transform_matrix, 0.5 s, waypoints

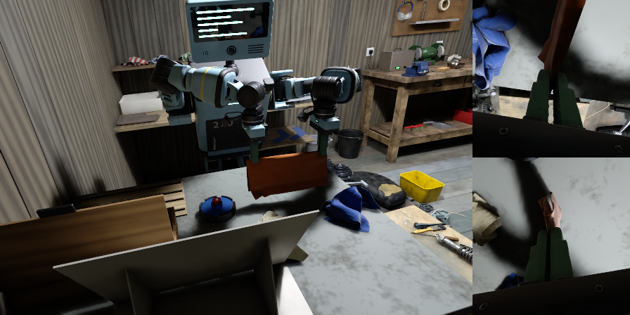R 558 -20 171, 1 0 -100, -100 1 -1, 2. L 569 212 168, -1 0 -100, -100 1 1, 7. Base. Camera 1360 -221 558, -90 16 -42, 20 98 -7
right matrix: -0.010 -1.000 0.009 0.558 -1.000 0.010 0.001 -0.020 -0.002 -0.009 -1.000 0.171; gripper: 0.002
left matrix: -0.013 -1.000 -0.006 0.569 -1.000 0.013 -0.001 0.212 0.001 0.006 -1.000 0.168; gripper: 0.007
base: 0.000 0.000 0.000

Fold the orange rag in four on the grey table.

right matrix: 0.003 -1.000 0.006 0.492 -1.000 -0.003 0.001 -0.024 -0.001 -0.006 -1.000 0.119; gripper: 0.000
left matrix: -0.006 -1.000 -0.010 0.499 -1.000 0.006 -0.002 0.210 0.002 0.010 -1.000 0.117; gripper: 0.004
